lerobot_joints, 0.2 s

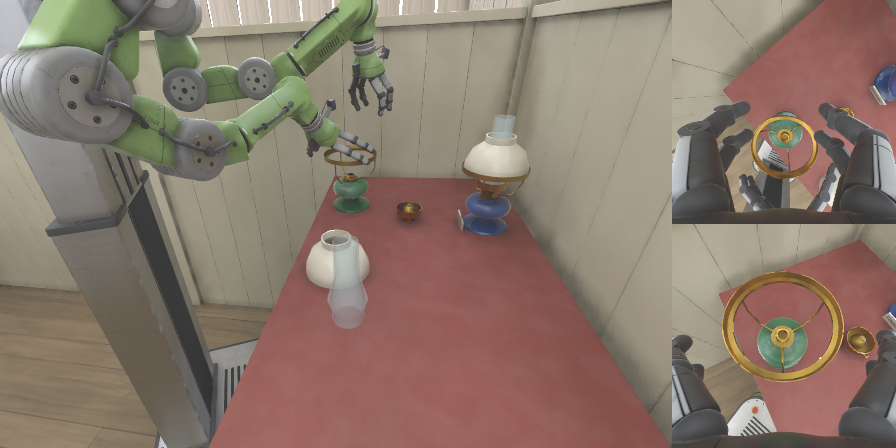R joints -47 -44 86 61 151 71 -100, 446 143 981, 56 40 -72, 61 -79 4, 126, tips 18 -99 129, 18 100 130, -18 100 130, -18 -100 130. L joints -3 -3 85 43 49 -146 173, 569 209 1094, 21 14 -97, 43 -90 -4, 76, tips 18 46 147, 18 -46 146, -18 -46 146, -18 46 146. Torso joints 762. Base. Camera 195 -755 1277, 21 85 -49, 96 -27 -5
{"right_j1.pos": -47.2, "right_j2.pos": -44.2, "right_j3.pos": 86.3, "right_j4.pos": 60.7, "right_j5.pos": 150.8, "right_j6.pos": 70.6, "right_j7.pos": -99.5, "right_grip.pos": 100, "right_thumb_x.pos": 18.4, "right_thumb_y.pos": -98.9, "right_thumb_z.pos": 128.9, "right_index_x.pos": 18.4, "right_index_y.pos": 99.7, "right_index_z.pos": 130.3, "right_middle_x.pos": -18.4, "right_middle_y.pos": 100.0, "right_middle_z.pos": 130.4, "right_ring_x.pos": -18.4, "right_ring_y.pos": -100.0, "right_ring_z.pos": 130.2, "left_j1.pos": -3.3, "left_j2.pos": -3.2, "left_j3.pos": 84.8, "left_j4.pos": 42.5, "left_j5.pos": 49.3, "left_j6.pos": -146.5, "left_j7.pos": 172.7, "left_grip.pos": 60, "left_thumb_x.pos": 18.4, "left_thumb_y.pos": 46.0, "left_thumb_z.pos": 146.9, "left_index_x.pos": 18.4, "left_index_y.pos": -45.7, "left_index_z.pos": 146.4, "left_middle_x.pos": -18.4, "left_middle_y.pos": -45.7, "left_middle_z.pos": 146.4, "left_ring_x.pos": -18.4, "left_ring_y.pos": 45.7, "left_ring_z.pos": 146.4, "t1.pos": 761.9, "forward.pos": 0.0, "left.pos": 0.0, "turn_left.pos": 0.0}

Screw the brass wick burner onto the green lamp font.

{"right_j1.pos": -49.5, "right_j2.pos": -51.0, "right_j3.pos": 79.6, "right_j4.pos": 68.0, "right_j5.pos": 149.1, "right_j6.pos": 53.1, "right_j7.pos": -85.9, "right_grip.pos": 100, "right_thumb_x.pos": 18.4, "right_thumb_y.pos": -99.0, "right_thumb_z.pos": 128.1, "right_index_x.pos": 18.4, "right_index_y.pos": 100.3, "right_index_z.pos": 129.6, "right_middle_x.pos": -18.4, "right_middle_y.pos": 100.1, "right_middle_z.pos": 130.2, "right_ring_x.pos": -18.4, "right_ring_y.pos": -100.5, "right_ring_z.pos": 129.7, "left_j1.pos": -7.6, "left_j2.pos": 0.7, "left_j3.pos": 83.3, "left_j4.pos": 33.7, "left_j5.pos": 43.8, "left_j6.pos": -137.7, "left_j7.pos": 170.1, "left_grip.pos": 60, "left_thumb_x.pos": 18.4, "left_thumb_y.pos": 46.0, "left_thumb_z.pos": 147.0, "left_index_x.pos": 18.4, "left_index_y.pos": -46.0, "left_index_z.pos": 146.4, "left_middle_x.pos": -18.4, "left_middle_y.pos": -46.0, "left_middle_z.pos": 146.4, "left_ring_x.pos": -18.4, "left_ring_y.pos": 46.0, "left_ring_z.pos": 146.4, "t1.pos": 763.2, "forward.pos": -0.1, "left.pos": -0.1, "turn_left.pos": 0.0}
